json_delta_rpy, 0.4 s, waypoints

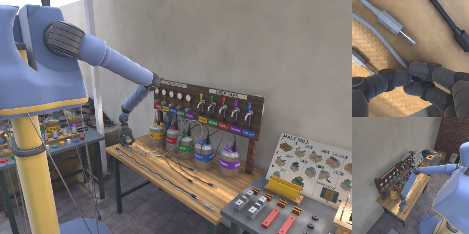R 579 248 20, 15 15 -98, -77 64 -2, 0, tips 0 -10 160, 15 7 162, -15 0 157. Base. Camera -210 -1355 845, 61 73 -31, 77 -63 2

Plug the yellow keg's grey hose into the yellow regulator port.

{"arm": {"position": {"x": -0.1, "y": 0.2, "z": 0.3}, "grip": 0.15, "thumb": {"thumb_x": 0.0, "thumb_y": -14.8, "thumb_z": -0.5}, "index": {"index_x": 0.0, "index_y": 16.8, "index_z": -2.2}, "middle": {"middle_x": 0.0, "middle_y": 22.3, "middle_z": 2.6}}}
